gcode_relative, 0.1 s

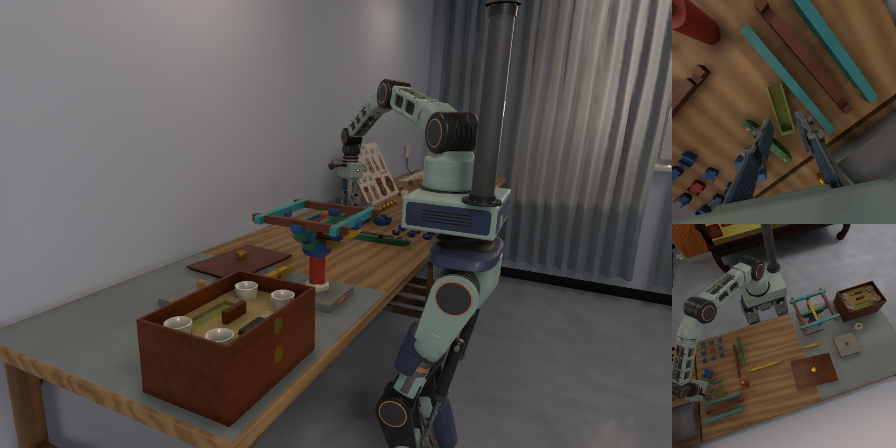R 514 -455 865, 0 0 -100, 88 -47 0, 40. Base. Camera -232 1230 1273, 42 -87 -25, -90 -44 3

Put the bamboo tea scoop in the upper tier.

G91 G1 X0.2 Y0.3 Z-8.8
